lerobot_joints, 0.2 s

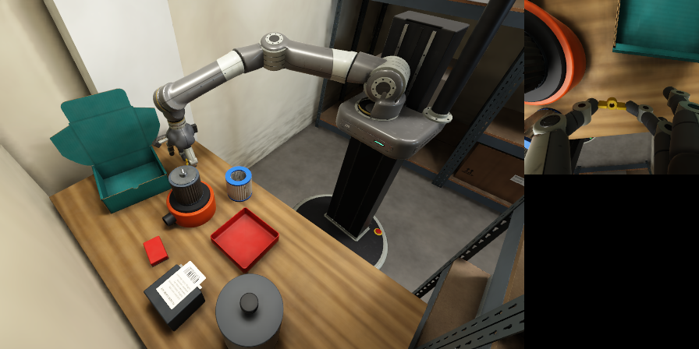R joints 69 84 73 66 131 -93 -64, 610 -425 99, 0 0 -100, -7 -100 0, 45, tips 0 -34 176, 30 95 176, 0 34 178, -30 94 177. Torso joints 838. Base. Camera 884 342 811, -46 -52 -72, -76 65 1
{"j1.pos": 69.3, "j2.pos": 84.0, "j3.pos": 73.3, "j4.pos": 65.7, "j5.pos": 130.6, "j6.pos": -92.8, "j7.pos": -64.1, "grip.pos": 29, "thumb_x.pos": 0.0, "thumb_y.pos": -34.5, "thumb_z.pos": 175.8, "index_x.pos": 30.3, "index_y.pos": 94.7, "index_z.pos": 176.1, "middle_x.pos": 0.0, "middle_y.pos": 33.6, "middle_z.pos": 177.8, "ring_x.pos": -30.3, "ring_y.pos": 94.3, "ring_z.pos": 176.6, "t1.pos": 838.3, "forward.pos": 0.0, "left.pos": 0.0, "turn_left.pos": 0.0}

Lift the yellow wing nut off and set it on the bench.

{"j1.pos": 69.7, "j2.pos": 87.3, "j3.pos": 71.8, "j4.pos": 63.9, "j5.pos": 126.9, "j6.pos": -89.2, "j7.pos": -67.4, "grip.pos": 20, "thumb_x.pos": 0.0, "thumb_y.pos": -25.3, "thumb_z.pos": 173.7, "index_x.pos": 30.3, "index_y.pos": 94.5, "index_z.pos": 176.2, "middle_x.pos": 0.0, "middle_y.pos": 18.1, "middle_z.pos": 173.9, "ring_x.pos": -30.3, "ring_y.pos": 94.8, "ring_z.pos": 176.2, "t1.pos": 838.5, "forward.pos": 0.1, "left.pos": 0.0, "turn_left.pos": 0.0}
